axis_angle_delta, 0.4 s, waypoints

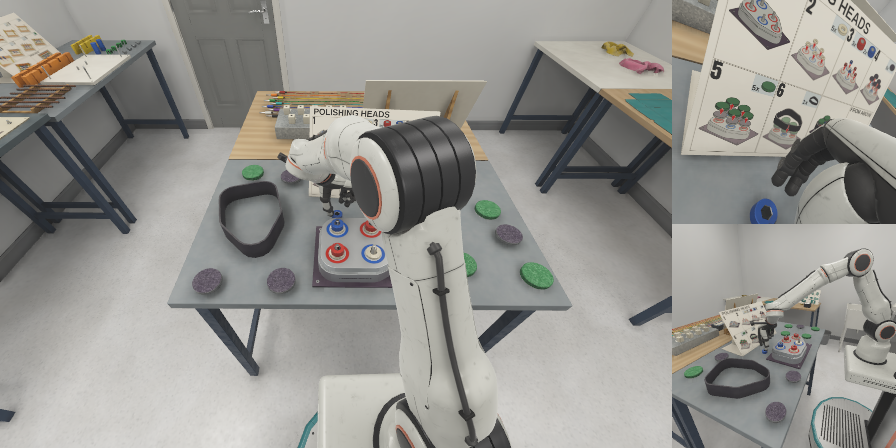R 683 131 55, -1 0 -100, 72 -69 -1, 46, tips 21 33 177, 34 100 178, 9 100 178, -14 57 94, -30 55 84. Base. Camera 21 155 713, 66 -2 -75, -3 -100 0

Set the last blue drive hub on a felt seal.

position: -0.2 0.1 -3.5; rotation: 0.30 -0.95 0.04 0.4; thumb: 0.0 0.0 -0.1; ring: 0.0 0.0 0.0; little: 0.0 0.0 0.0
